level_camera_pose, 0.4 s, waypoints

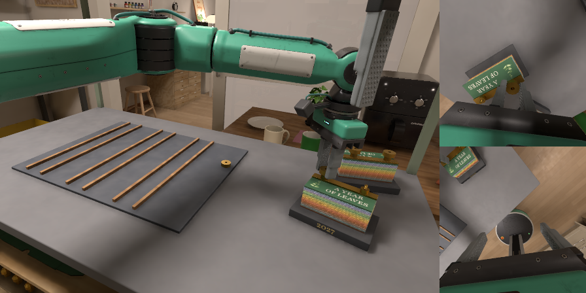R 159 53 178, 0 100 0, 52 0 -86, 110. L 239 281 496, 0 100 0, -21 0 98, 25. Base. Camera 387, 2 43 90, 100 -4 0
R540513295500600500552500414110 L560570374500600500479500598025 B500500500

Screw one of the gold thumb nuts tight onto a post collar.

R540513295500600500551500414110 L560570374500600500498500600015
